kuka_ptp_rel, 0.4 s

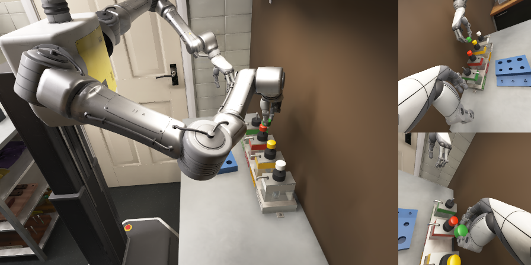R joints 61 32 -58 94 65 -60 5, 679 18 1106, 0 0 -100, 46 89 0, 25, tips 15 30 134, 26 72 135, 6 70 136, -11 47 60. L joints 76 89 -105 124 69 -19 15, 551 345 1100, 0 0 -100, -70 71 0, 52, tips 13 -16 134, 25 -85 136, 7 -85 135, -11 -44 71. Torso joints 923. Base. Camera 431 -769 1615, -1 82 -57, 100 -3 -7

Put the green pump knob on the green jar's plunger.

R: PTP_REL {A1 5.38, A2 -12.67, A3 -1.99, A4 -14.87, A5 5.89, A6 1.94, A7 -12.05}
R: GRIP(9.5)
R: SET_middle({middle_x 0.1, middle_y -1.4, middle_z -0.9})
L: PTP_REL {A1 -0.03, A2 0.01, A3 0.07, A4 0.09, A5 -0.22, A6 -0.08, A7 0.22}
L: GRIP(52.2)
